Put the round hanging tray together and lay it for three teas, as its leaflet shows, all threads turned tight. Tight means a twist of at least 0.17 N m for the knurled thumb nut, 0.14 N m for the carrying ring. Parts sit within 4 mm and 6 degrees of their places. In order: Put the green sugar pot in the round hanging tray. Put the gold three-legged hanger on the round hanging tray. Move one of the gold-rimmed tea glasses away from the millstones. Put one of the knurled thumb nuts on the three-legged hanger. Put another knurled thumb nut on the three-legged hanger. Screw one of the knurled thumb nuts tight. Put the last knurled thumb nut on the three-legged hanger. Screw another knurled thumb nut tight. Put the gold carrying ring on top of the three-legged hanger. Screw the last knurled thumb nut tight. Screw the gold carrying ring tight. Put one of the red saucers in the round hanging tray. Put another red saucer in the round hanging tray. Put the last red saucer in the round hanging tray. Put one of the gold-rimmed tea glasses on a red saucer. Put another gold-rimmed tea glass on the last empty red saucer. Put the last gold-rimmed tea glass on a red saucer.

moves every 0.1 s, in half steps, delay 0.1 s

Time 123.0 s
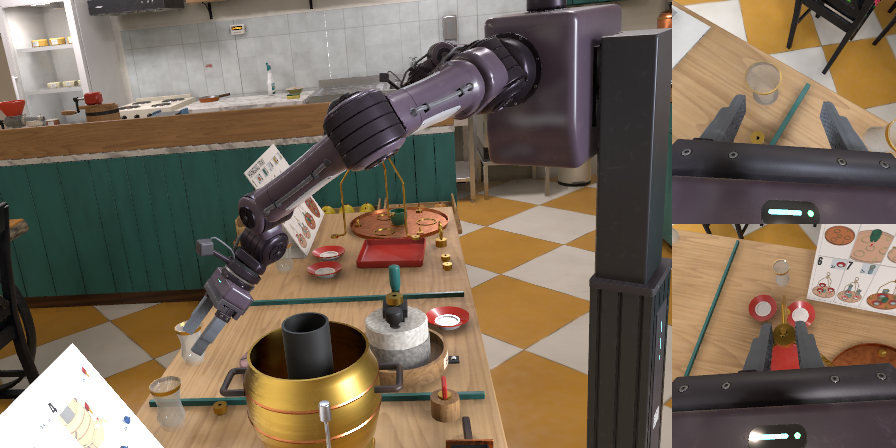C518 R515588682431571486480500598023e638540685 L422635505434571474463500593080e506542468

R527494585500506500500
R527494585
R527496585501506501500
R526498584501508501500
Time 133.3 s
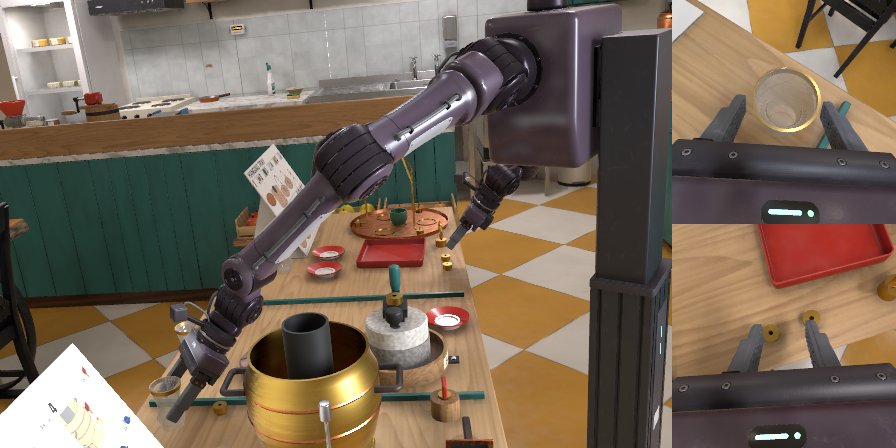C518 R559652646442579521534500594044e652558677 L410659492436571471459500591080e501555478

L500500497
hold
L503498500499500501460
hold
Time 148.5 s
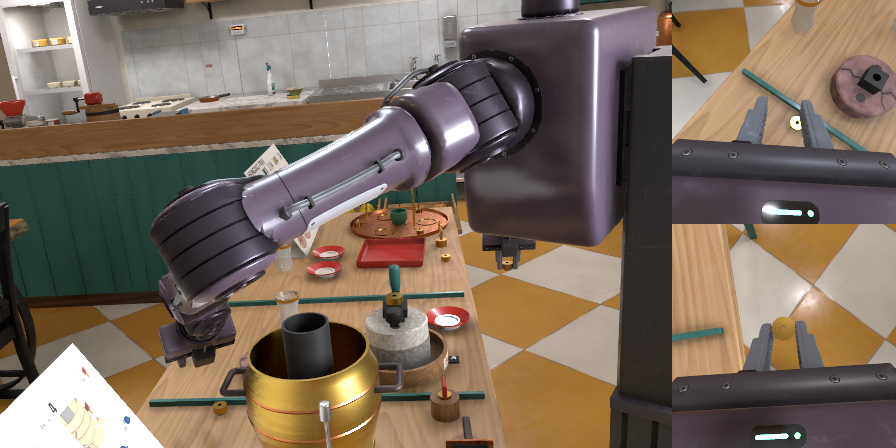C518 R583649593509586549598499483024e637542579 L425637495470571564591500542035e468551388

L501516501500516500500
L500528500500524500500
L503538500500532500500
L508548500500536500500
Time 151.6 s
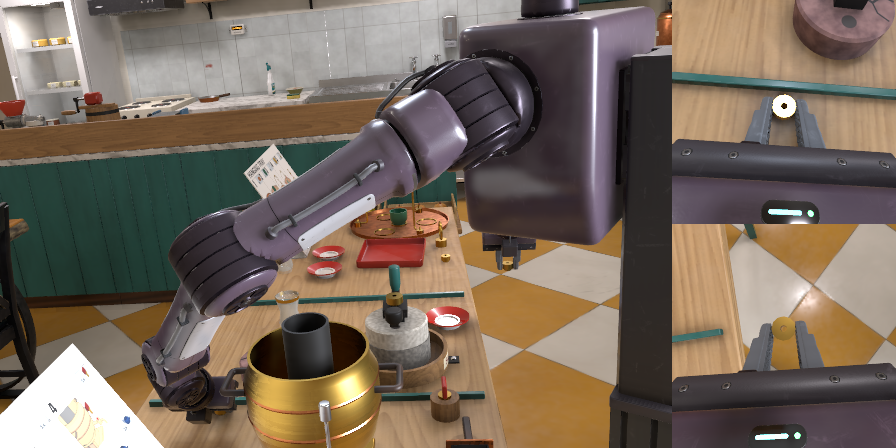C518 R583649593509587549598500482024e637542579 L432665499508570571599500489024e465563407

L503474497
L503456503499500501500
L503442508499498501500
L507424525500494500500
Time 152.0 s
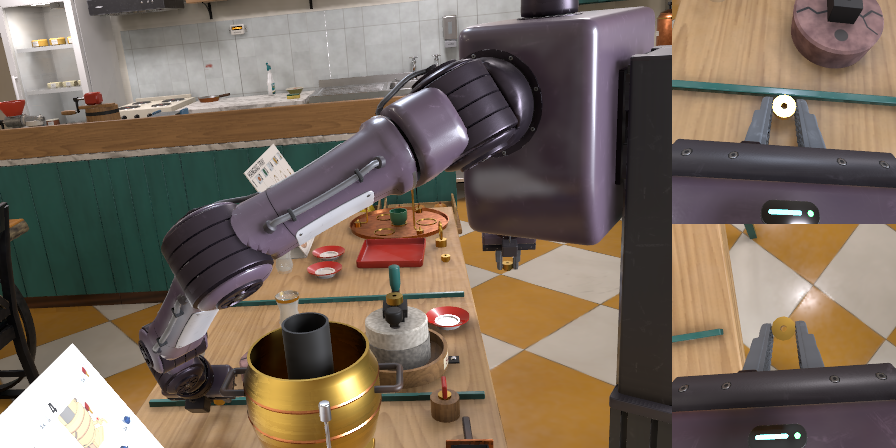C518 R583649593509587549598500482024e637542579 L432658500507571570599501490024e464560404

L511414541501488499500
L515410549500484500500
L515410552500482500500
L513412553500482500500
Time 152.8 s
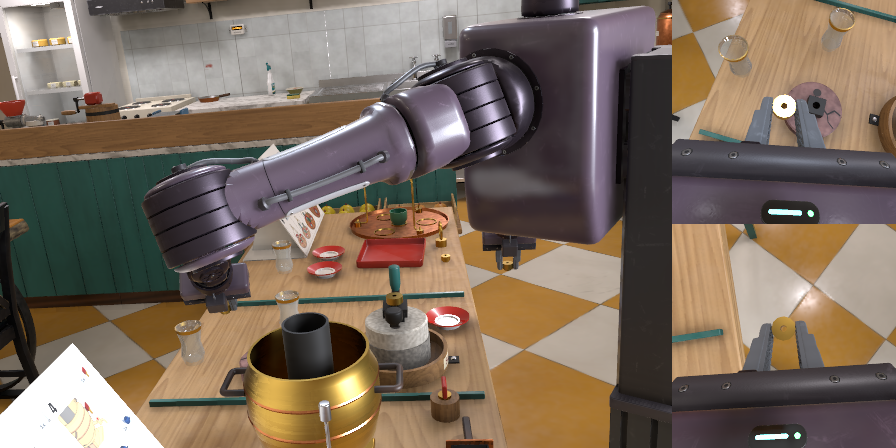C518 R583649593509587549598500483024e637542579 L437624519492571570599500512023e462549401

hold
hold
hold
hold
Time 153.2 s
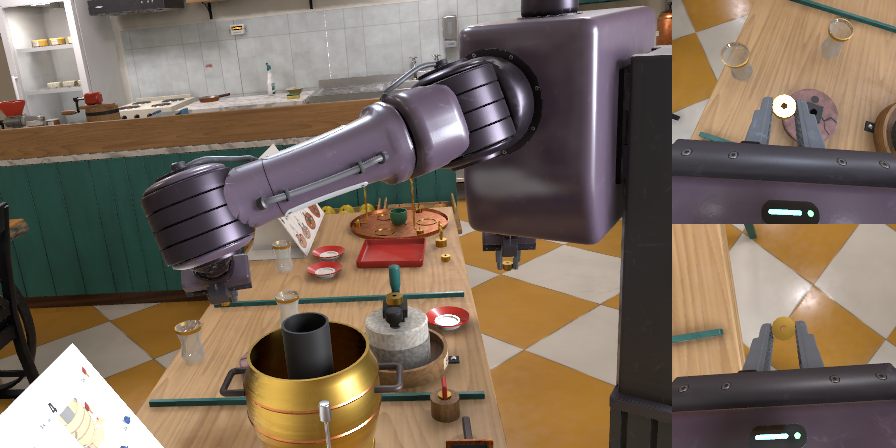C518 R583649593509587549598500483024e637542579 L437622520491571570599500514023e461549402

hold
B500497502
B499493506
B499487511
B498481515
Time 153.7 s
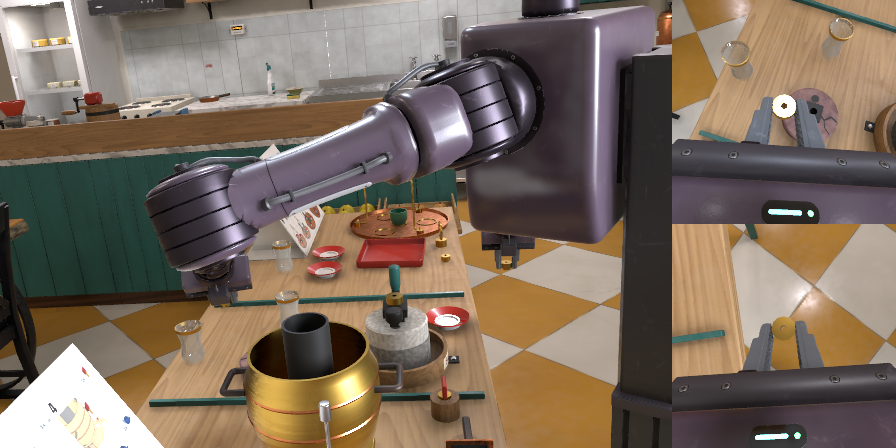C518 R583649594509587549599499484024e637542581 L437622519490571570599499515023e463549402

B498476519
B497472523
B497467527
B497462530
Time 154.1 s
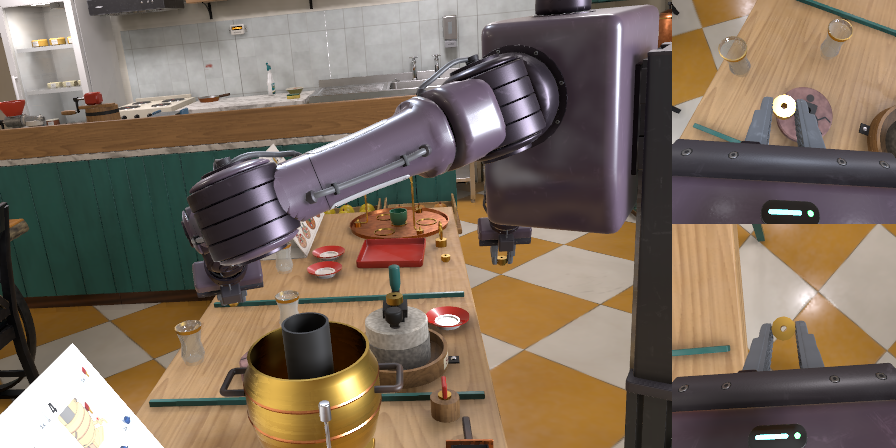C518 R582649603505587550599499490024e637542592 L441622519486571569598500521023e473549403

B497458534
B497454538
B497450541
B497446543
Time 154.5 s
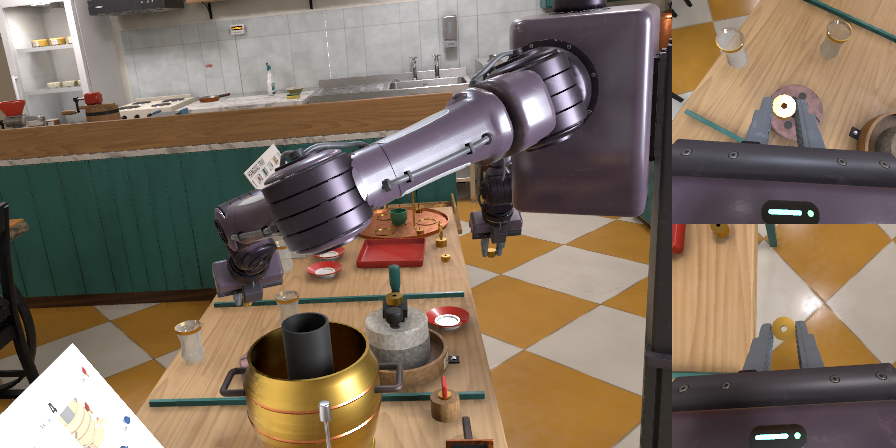C518 R578649617500587550600499501024e635542611 L448622518478571567595500531023e491549406

B496443545
B496441547
B496439550
B497437552
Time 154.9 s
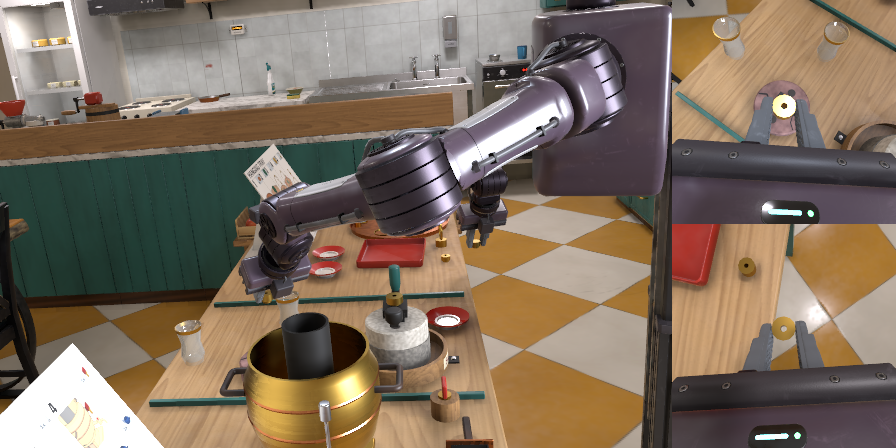C518 R572649636493587550599500515024e629542637 L457622519469571563590500545023e515549414

B497435552
B496434553
B496434553
B496434554
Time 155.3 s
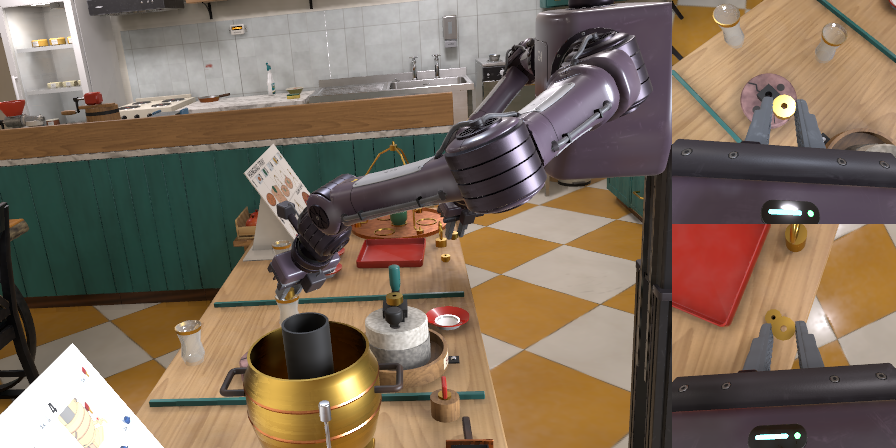C518 R561649655485587548595499531024e617542665 L466622522459571557581500559023e541549427

B496434554
B496435553
B497436552
B497438550
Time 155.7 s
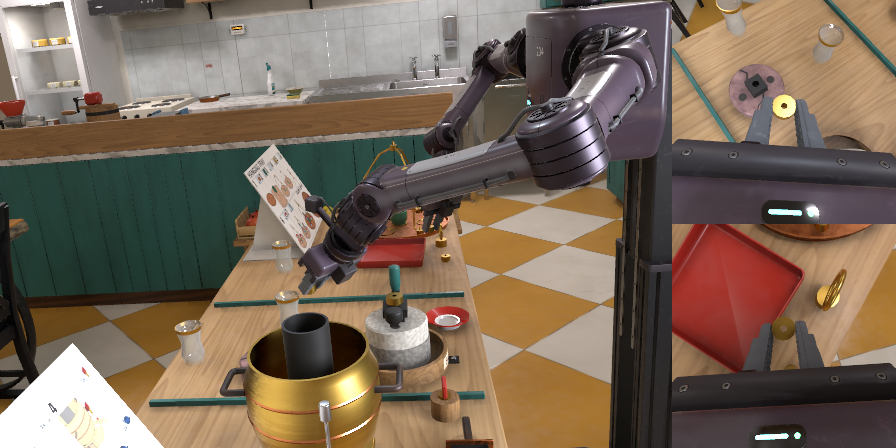C518 R548649673477587544589500546024e601542692 L476622525450571550570500571023e565549444

B496439549
B496442547
B497445545
B497448542
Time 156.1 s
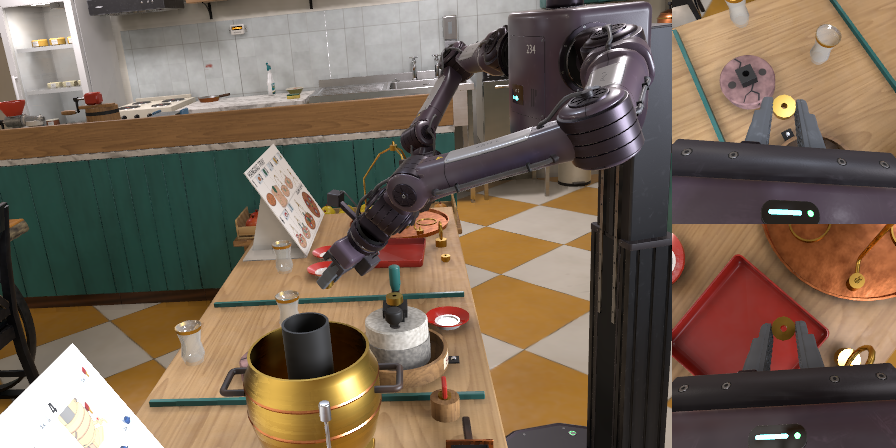C518 R532649687471587540581500559024e582542714 L484622530443571542559500581023e584549464

B496452539
B497456536
B497460532
B497464529
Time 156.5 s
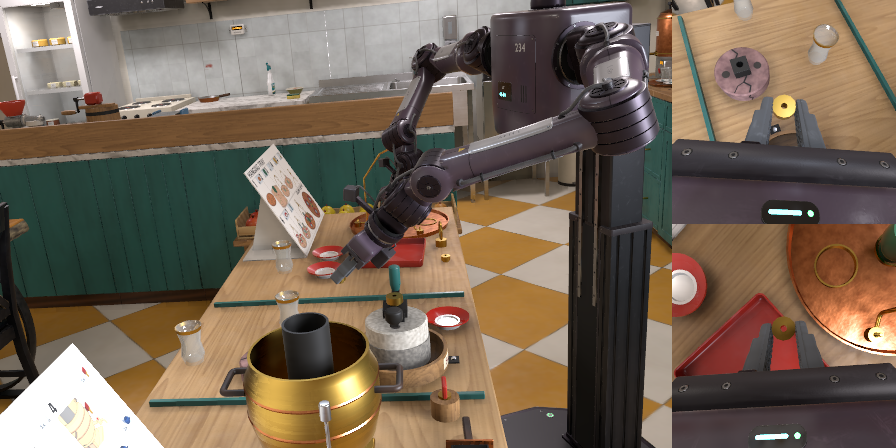C518 R519649696466587537573500568024e565542729 L489622535439571535549500587023e597549481

B497469525
B498474521
B498479517
B499484513
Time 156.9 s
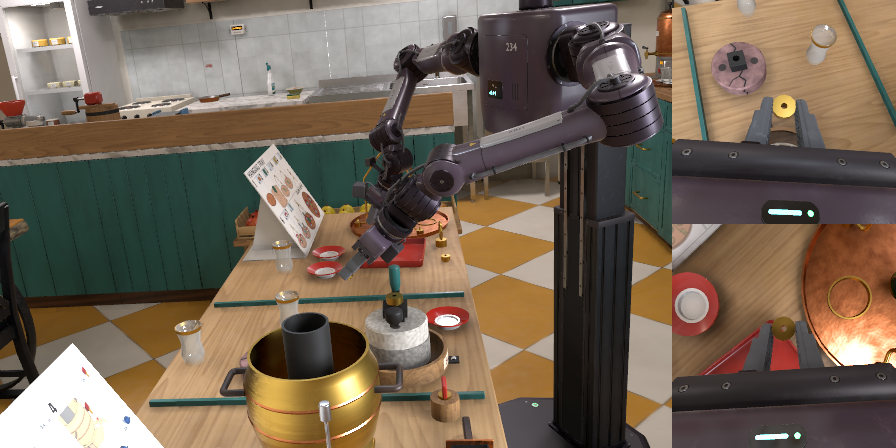C518 R511649701464587534568500573024e552542738 L492622538436571530542500591023e605549493

B499489509
B499495505
hold
hold
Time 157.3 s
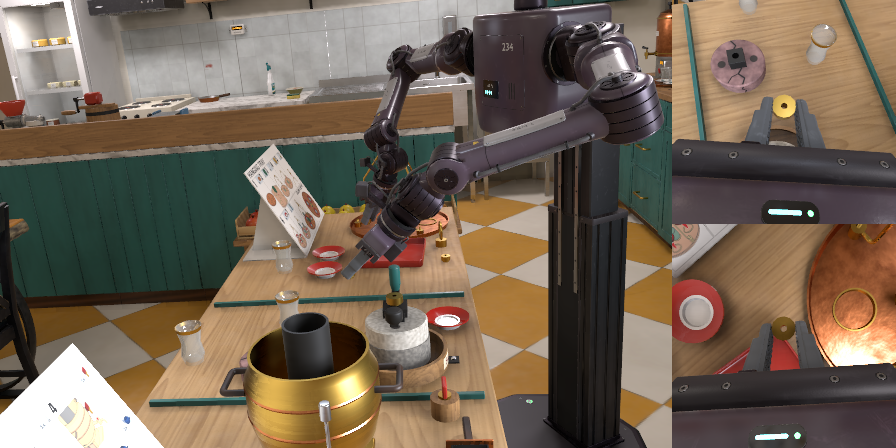C518 R508649702463587533566500575024e548542741 L493622539436571529540500592023e608549498

hold
hold
hold
R499500516500510500500
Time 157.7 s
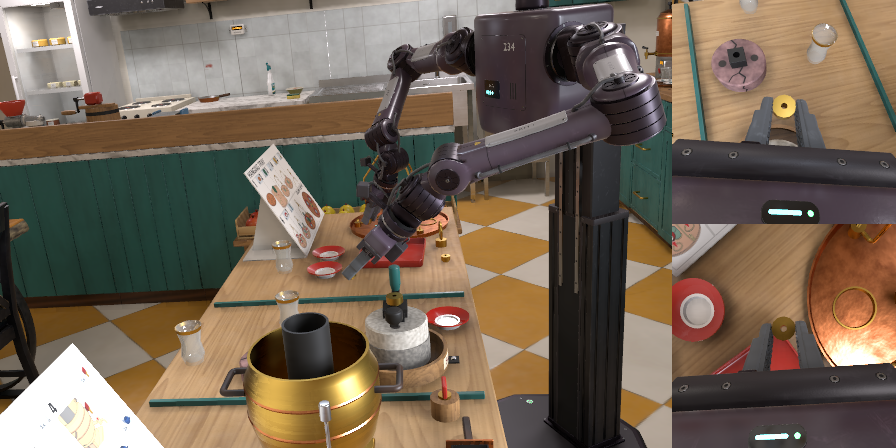C518 R508649702463587534566499575024e548542741 L494622539435571529540500592023e608549498

R497502530499522501500
R495506544499534501500
R492506558500544500500
R489506568500550500500
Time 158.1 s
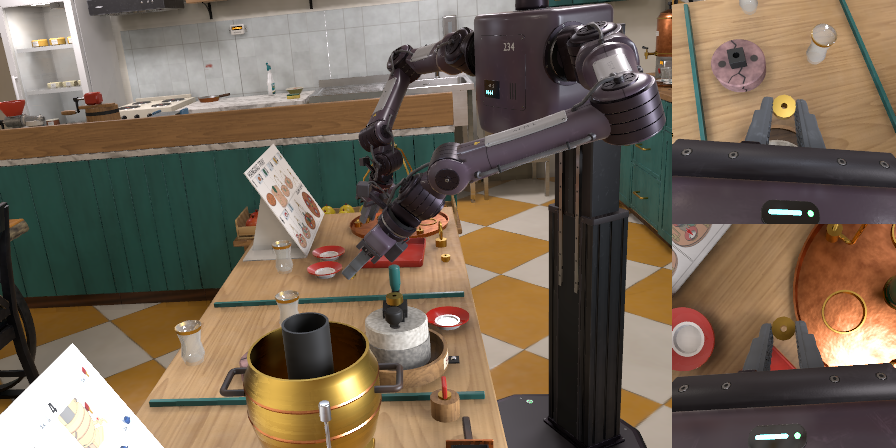C518 R507650709470587540580500560024e547543741 L494622539435571529540500592023e608549498

R486508574500552500500
R485508578500552500500
R485508578500552500500
R487514576500550500500
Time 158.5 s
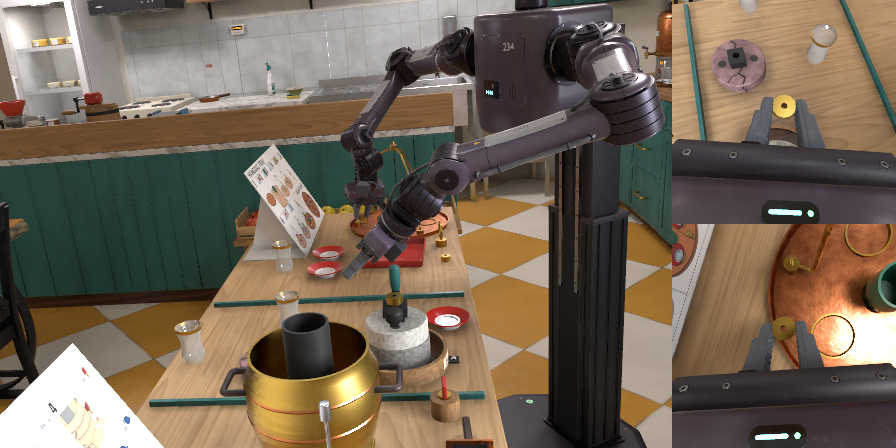C518 R503652726488587548597500524024e546544740 L494622539435571529540500592023e608549498

R490518570501546499500
R494516554501536499500
R496510537501524501500
R499504518501512501500
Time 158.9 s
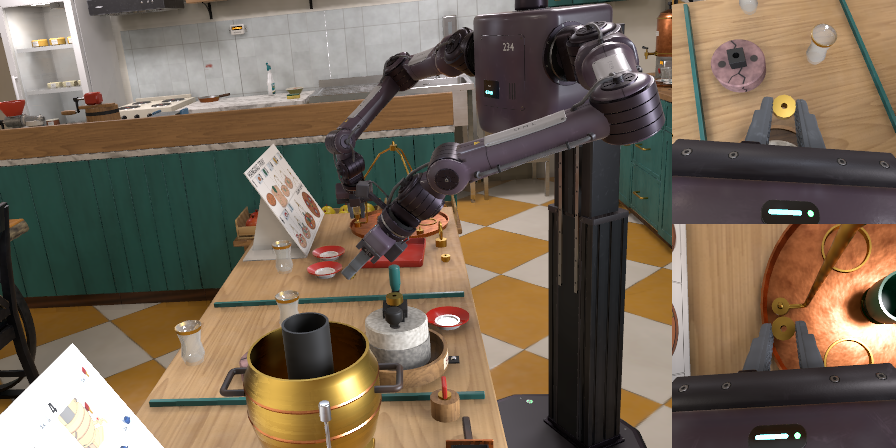C518 R501656740504587550600499493024e545547738 L494622539436571529540500592023e608549498

hold
hold
hold
hold
hold
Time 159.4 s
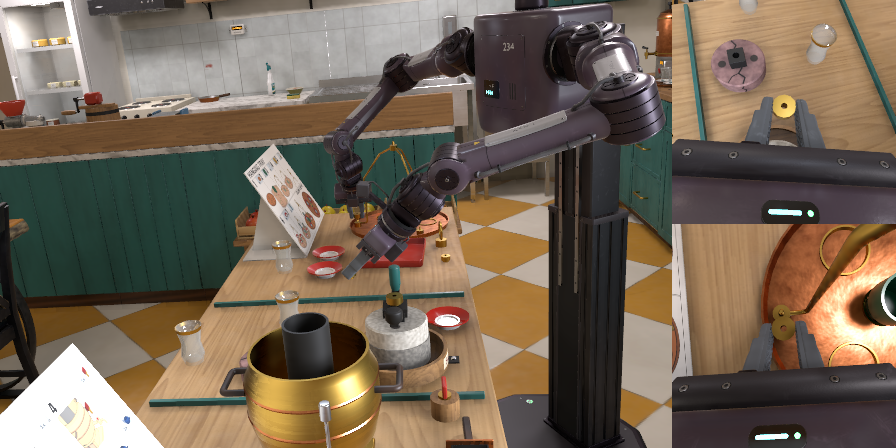C518 R500657741505587550599500490024e544548738 L494622539436571529540500592023e608549498

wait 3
R501498501
R503498506
R503498508
R503498511499500501500
R502498513
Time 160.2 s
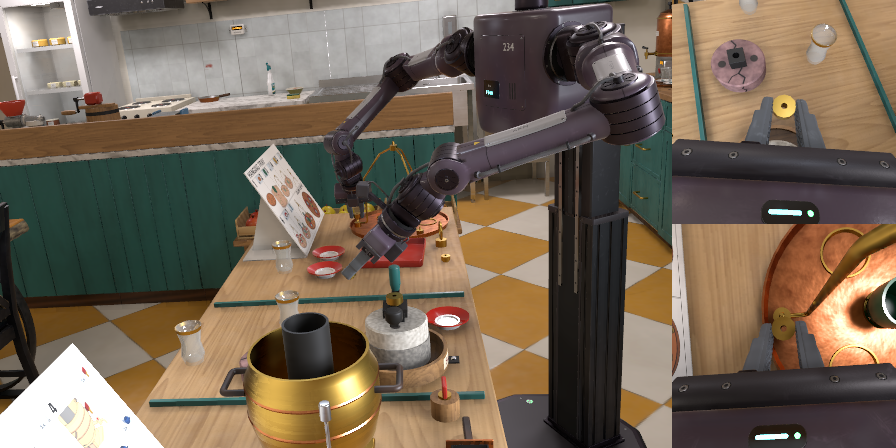C518 R500657742505587550599500490024e544548738 L494622539436571529540500592023e608549498

R503498511
R503500508
R502500510
R503502508
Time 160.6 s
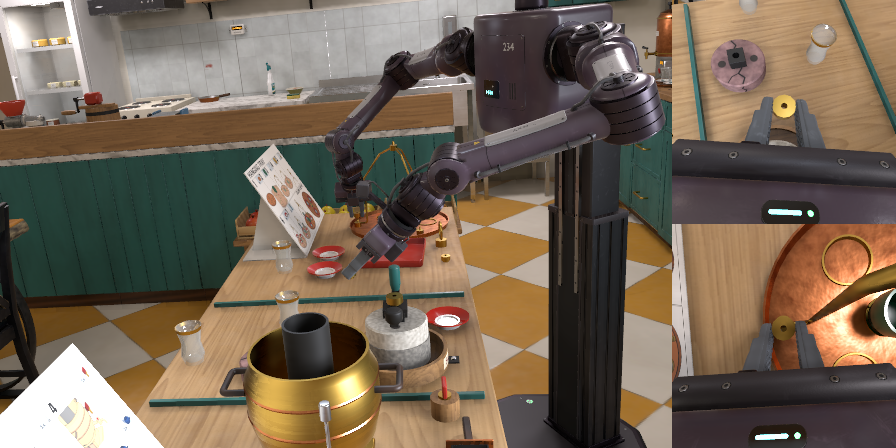C518 R501657745505587549599500490024e545546739 L494622539435571529540500592023e608549498

R503502506
R503504503
R503508500
R501510499
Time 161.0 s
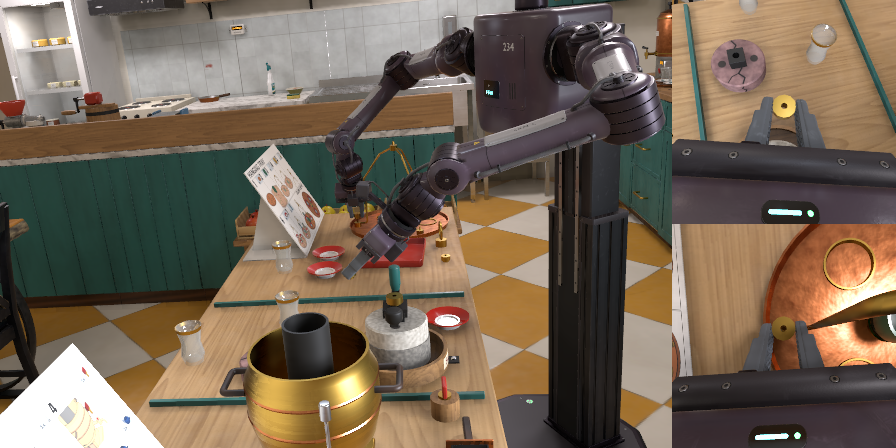C518 R501658747505587549599500490024e545547739 L494622539436571529540500592023e608549498

R501510499
R503508500
hold
hold
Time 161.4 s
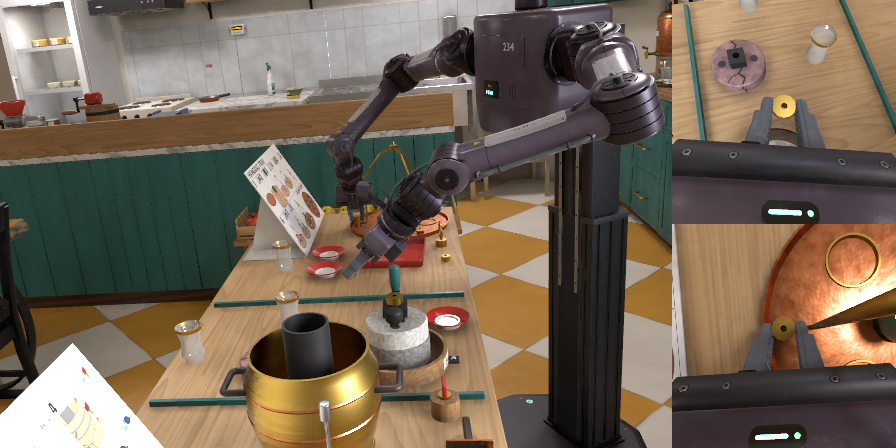C518 R500660747505587549599500490024e545548738 L494622539436571529540500592023e608549498

R503500500500524500500
R501500499500550500500
R500500500501572501500
R500500500501584501500
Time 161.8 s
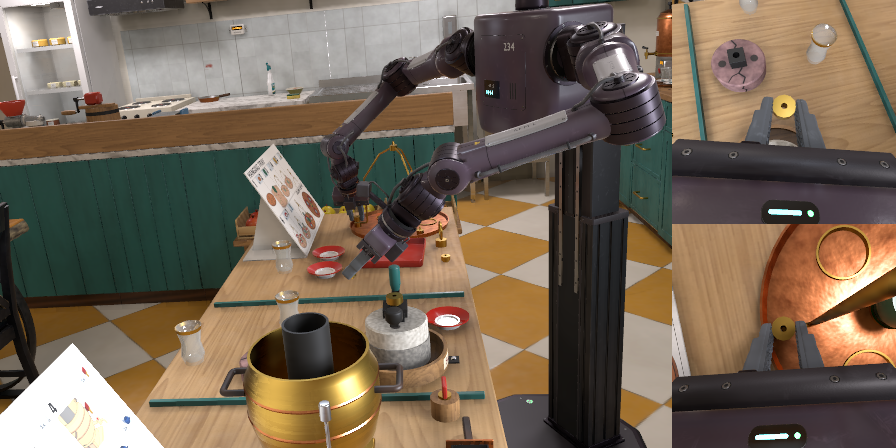C518 R500660747514587548596500472024e542552736 L494622539435571529540500592023e608549498

R503500500499576501500
R503500500499558501510e463514463
R503500500501532501507
R501500499501510501500
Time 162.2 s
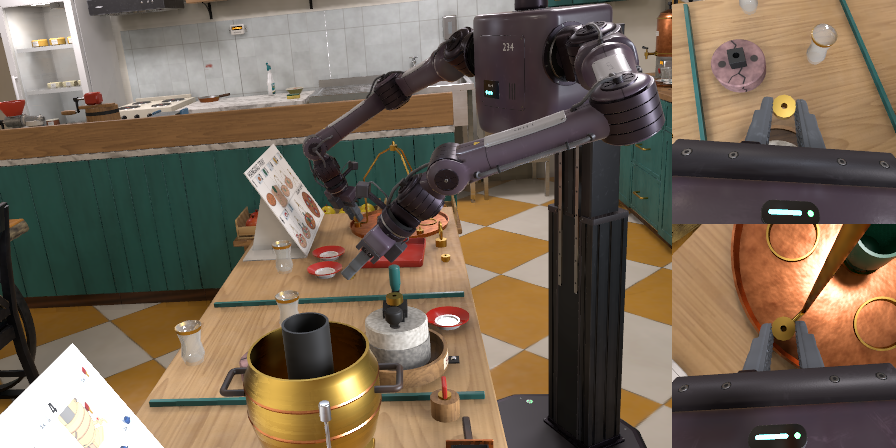C518 R500660747537587533567500426024e535559727 L494622539436571529540500591023e608549498

hold
hold
hold
R503498500500496500500
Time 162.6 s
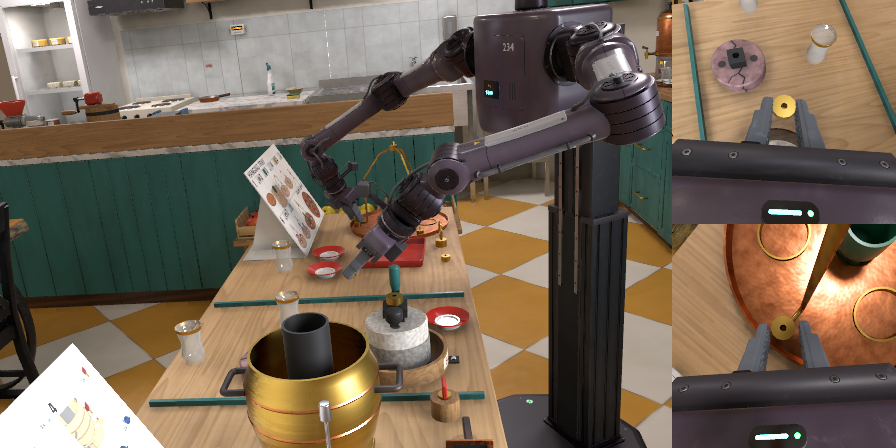C518 R500661747539587532563500423031e534559726 L494622539435571529540500592023e608549498

R504502501500476500500
R506504503500454500500
R504502501501430501500
R503500500501416501500
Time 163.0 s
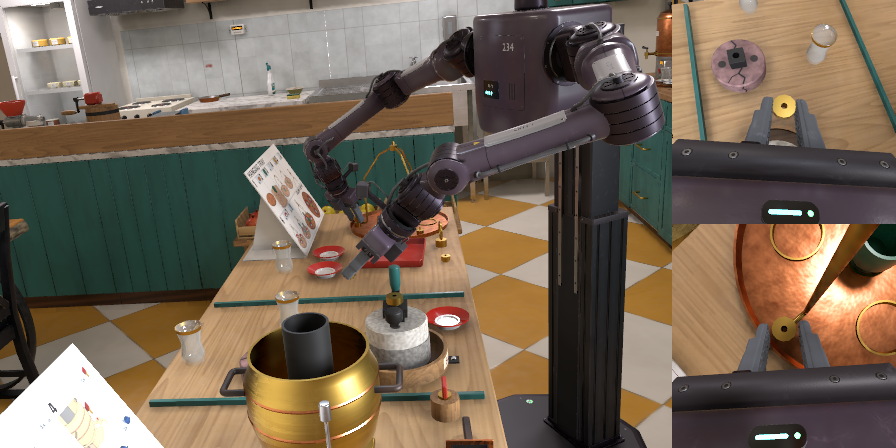C518 R500662747532587538576500435031e536557729 L494622539436571529540500591023e608549498

R504498498500424500500
R504498498500442500486
R501498499500468500500
hold
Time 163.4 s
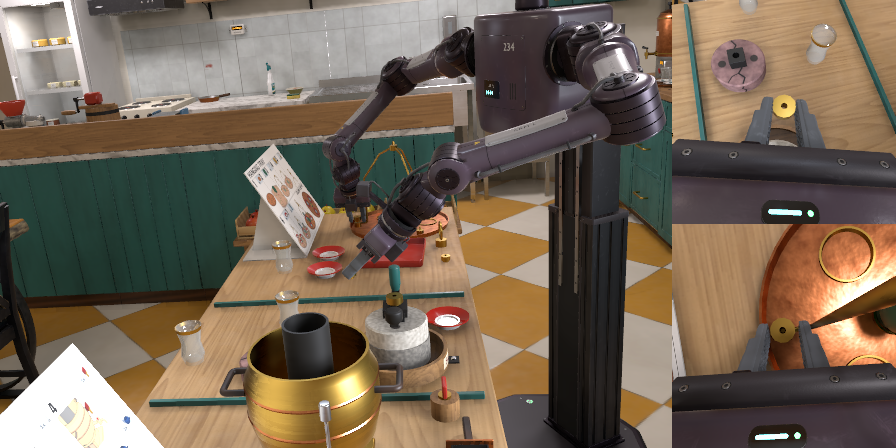C518 R501662747507586550599500485031e543549737 L494622539435571529540500592023e608549498

hold
R501498499499500501500
hold
R501498499500504500500
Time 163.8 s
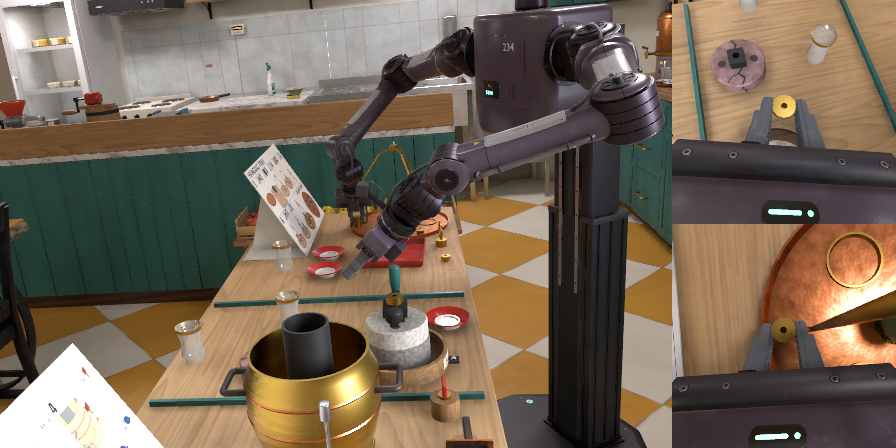C518 R501662747505586550599500490024e544548738 L494622539436571529540500591023e608549498

R503498500500524500500
R503498500500548500490
R503498500500570500500
R503498500501582501500
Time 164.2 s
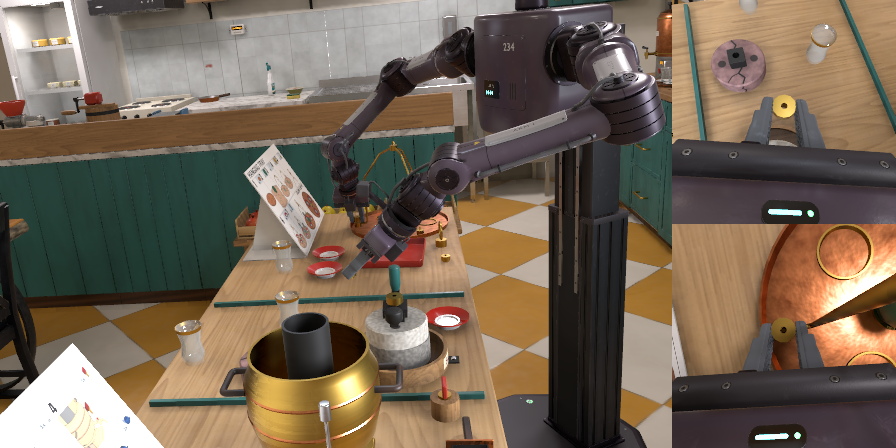C518 R501662747515587548596500472024e541552735 L494622539435571529540500592023e608549498

R503498500501576501500e460534455
R501498499501560501510
R501498499501532501508
hold
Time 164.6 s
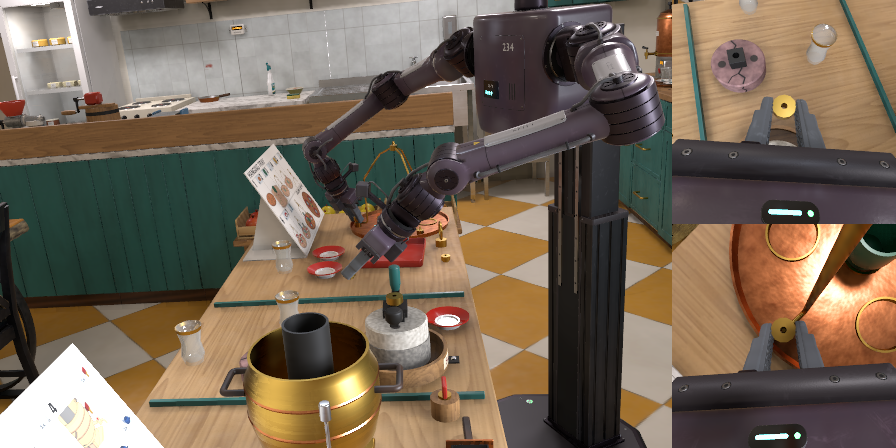C518 R501662747538586533566500425023e534559727 L493622539436571529540500591023e608549498

R503498500500500503500
hold
R503498500500500500500
R503498500500496500500
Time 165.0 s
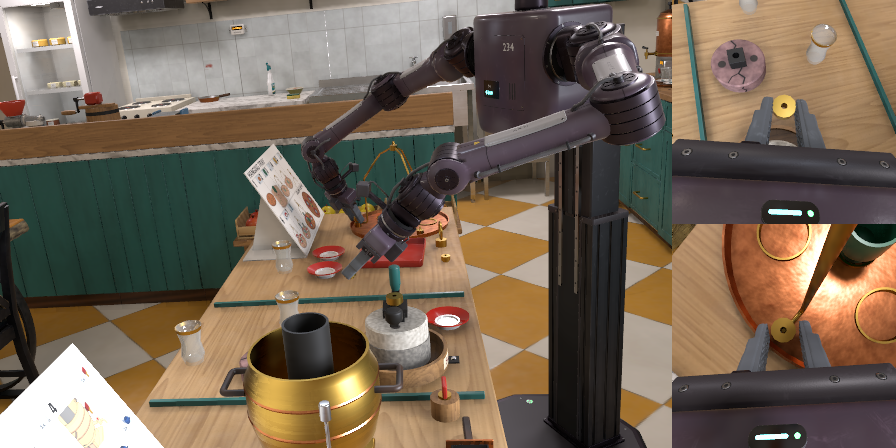C518 R501662747538587532563500422031e534559726 L494622539435571529540500592023e608549498

R503498500500476500500
R503498500500452500500
R503498500500430500500
R503498500501418501500
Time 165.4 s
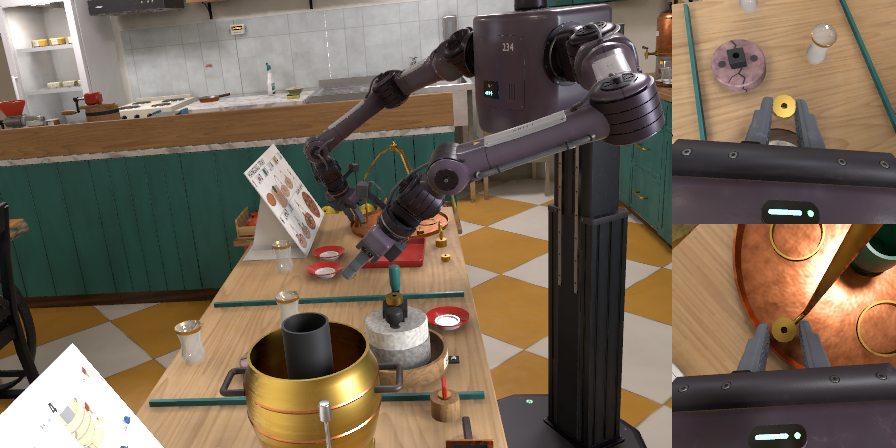C518 R500662747532587538576500436031e536557729 L493622539436571529540500591023e608549498

R503498500501424501500
R503496497500440500485
R501498499500468500500
R501500499500490500500
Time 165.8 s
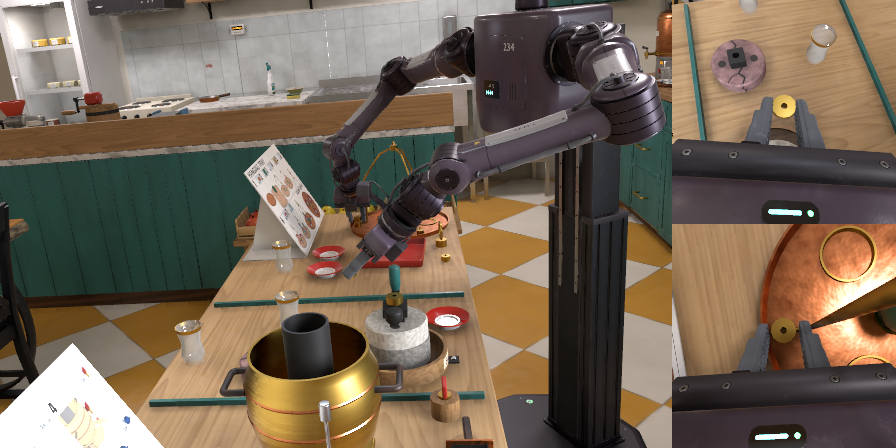C518 R501662747507586550599500485031e543549737 L494622539435571529540500592023e608549498

hold
hold
hold
R503498500499504501500
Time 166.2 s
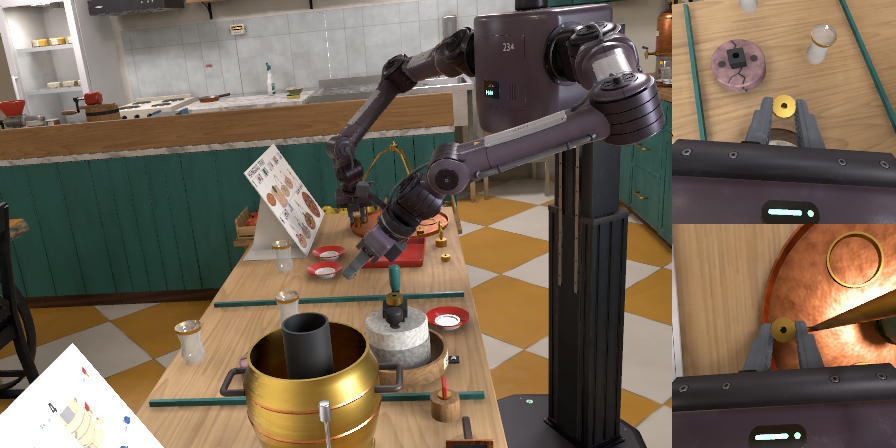C518 R501662747505586550599500490024e543548737 L494622539436571529540500591023e608549498

R503498500499524501490
R503498500500548500500
R501498501500570500500
R501498501500582500500
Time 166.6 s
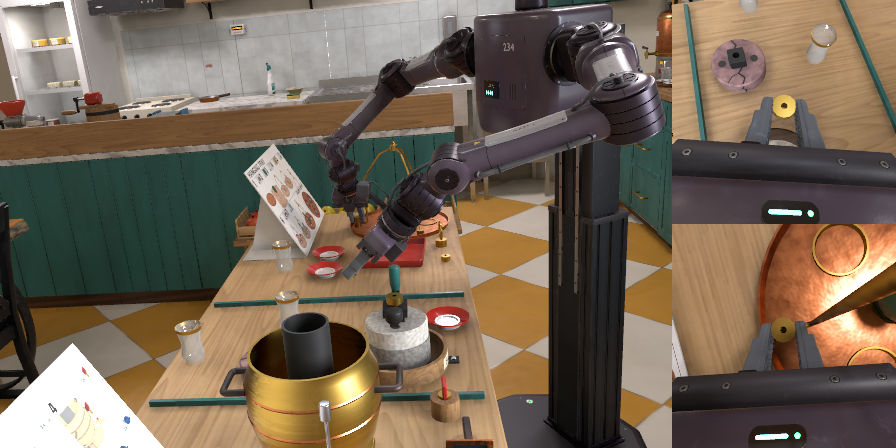C518 R501662747518587547594500465023e541552735 L494622539435571529540500592023e608549498

R503498500501576501500
R501498499501560501510
R504498498501534501508
hold
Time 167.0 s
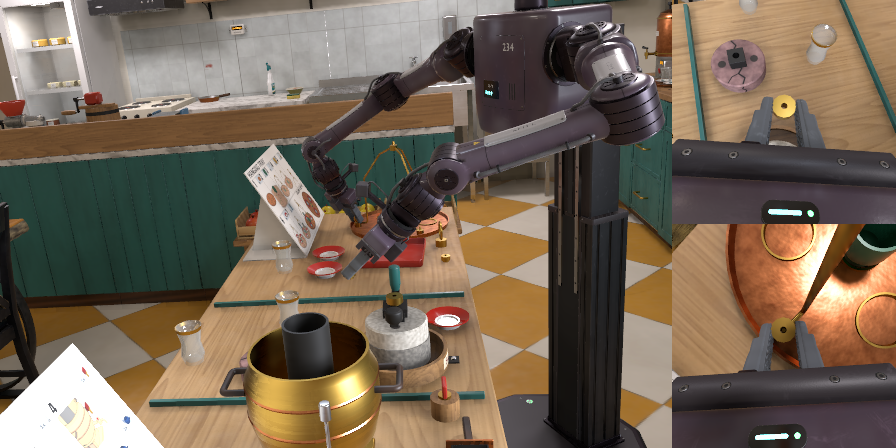C518 R501662747539586532564500423023e534560727 L493622539436571529540500591023e608549498

hold
hold
hold
hold
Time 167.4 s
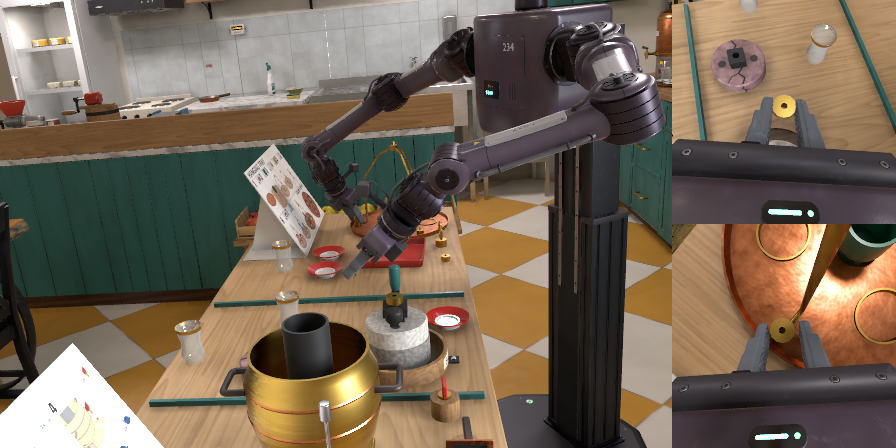C518 R501662747539586532563500423031e534560726 L494622539435571529540500592023e608549498

hold
R500496500500476500500
R500494500497450500500
R501494501500428500500
R501496501501416501500
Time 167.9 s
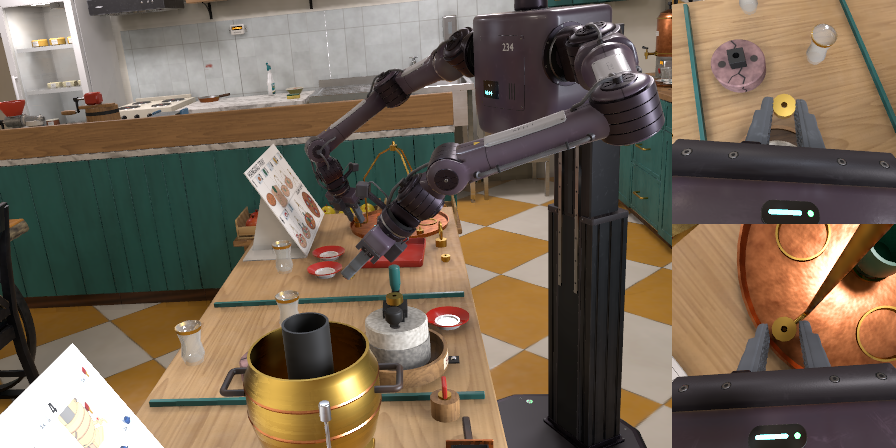C518 R500662747530587540581500441031e536558729 L493622539436571529540500591023e608549498

R504498498500424500500
R503498497500442500485
R501498499499468501500
hold
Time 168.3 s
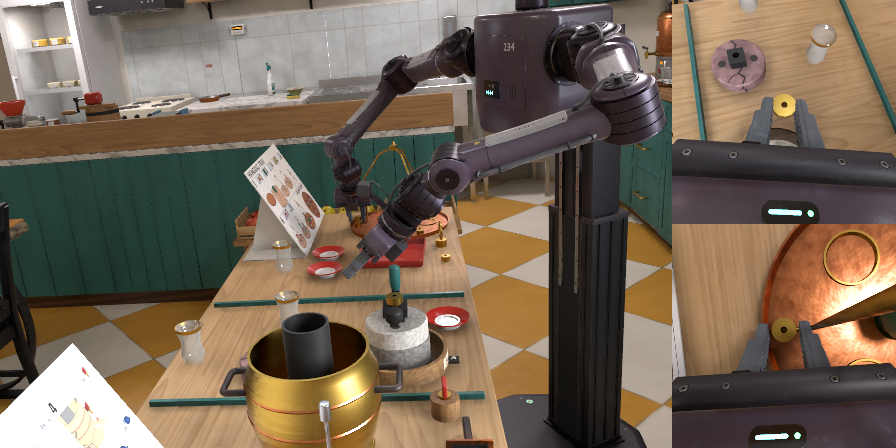C518 R501661747506587550599500489031e543549737 L494622539435571529540500592023e608549498

hold
hold
hold
R501498499500504500500
R501498499500524500490
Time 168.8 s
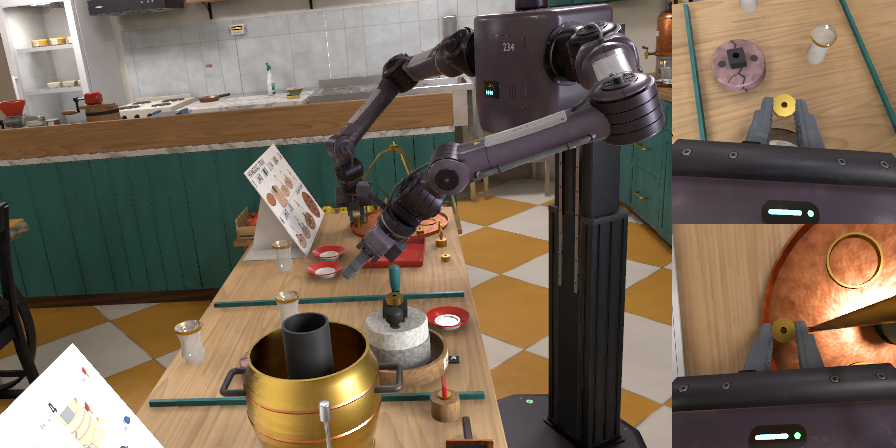C518 R501661747505587549599500490023e544548738 L494622539436571529540500591023e608549498

R500498500500548500500
R500498500500570500500e462538462
R500498500500582500500
R501498499501576501500
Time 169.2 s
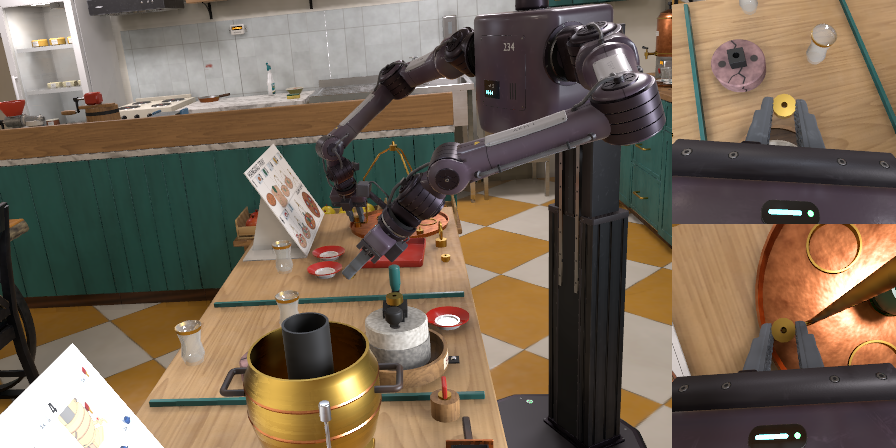C518 R501661747521587545591500458023e539554733 L494622539435571529540500592023e608549498

R501498499501560501510
R504498498500534500508
hold
hold
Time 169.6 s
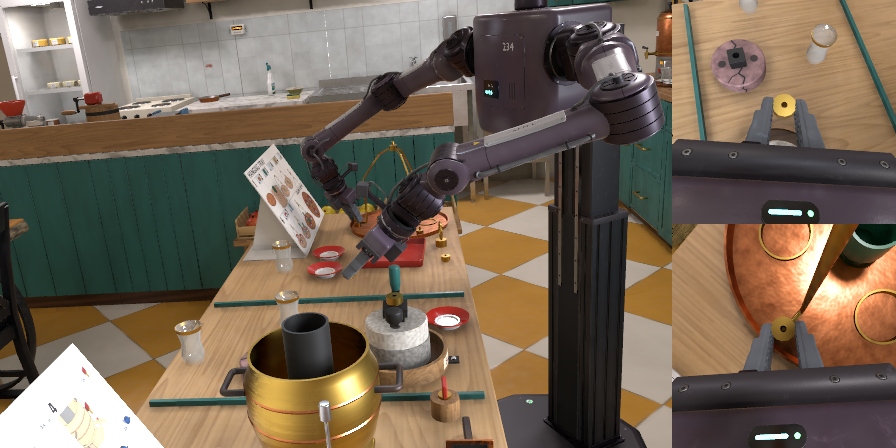C518 R500661747539587531563499423023e533559726 L494622539436571529540500592023e608548498

R503498500501496501500
R503498500501476501500
R503498500500452500500
R501498501500430500500
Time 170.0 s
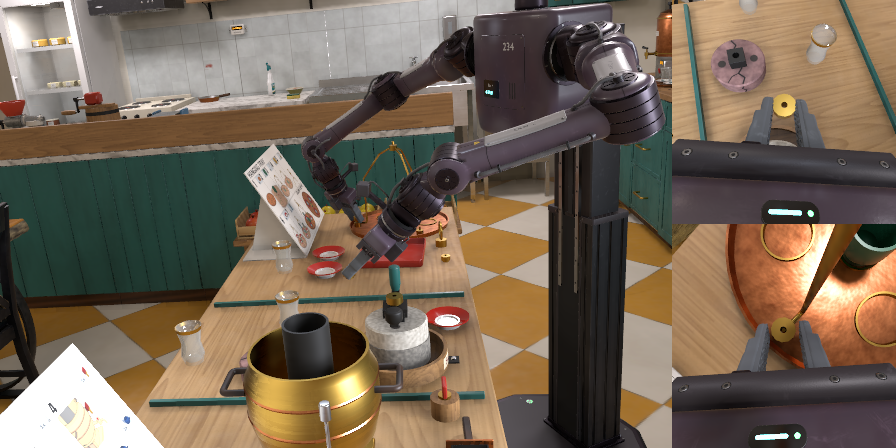C518 R500662747536587535569500428031e535559727 L494622539436571529540500592023e608548498

R503498500499418501500
R503496497499424501500
R503498497500440500485
R501498499500468500500
